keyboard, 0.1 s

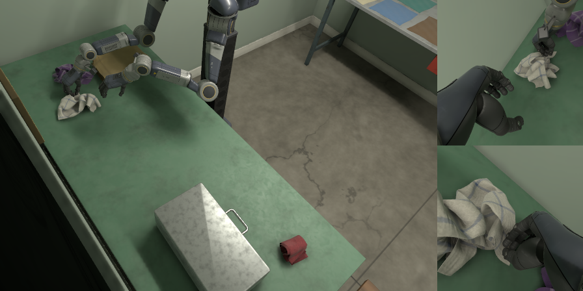R -628 1226 1178, -5 100 -5, -77 -7 -64, 0, tips 15 41 123, 21 55 124, 4 57 125, -13 57 122, -28 58 110. L -387 1080 1059, -21 98 -1, 97 21 8, 50, tips 15 -14 124, 21 -79 125, 4 -79 125, -13 -80 121, -28 -82 109. Base. Camera 2041, 8 80 59, 100 -10 0

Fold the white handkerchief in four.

R> a1 s1 x1 thumb 1 11 -5 index 0 -6 -2 middle 0 -4 -1 L> x1
